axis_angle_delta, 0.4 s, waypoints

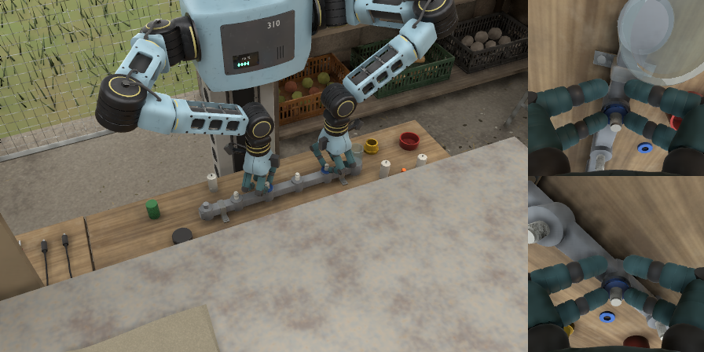R 333 -90 837, 1 1 -100, -74 67 0, 12, tips 19 -14 109, 19 14 109, -19 15 110, -19 -15 110. L 340 112 837, 0 -1 -100, 97 24 0, 12, tips 19 14 109, 19 -14 109, -19 -15 110, -19 15 110. Base. Camera 1195 -385 1783, -67 24 -70, 36 93 -3

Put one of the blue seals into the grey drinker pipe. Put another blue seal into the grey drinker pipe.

right position: 0.1 0.0 -0.5; rotation: -0.65 0.76 0.10 0.8; gripper: 3.5; thumb: 0.0 -1.1 0.1; index: 0.0 1.2 0.1; middle: 0.0 -0.2 -0.6; ring: 0.0 0.4 -0.7
left position: 0.1 -0.1 -0.4; rotation: 0.94 0.33 -0.07 0.6; gripper: 3.4; thumb: 0.0 1.1 0.0; index: 0.0 -1.1 0.0; middle: 0.0 0.3 -0.6; ring: 0.0 -0.5 -0.8
base: 0.0 0.0 0.0
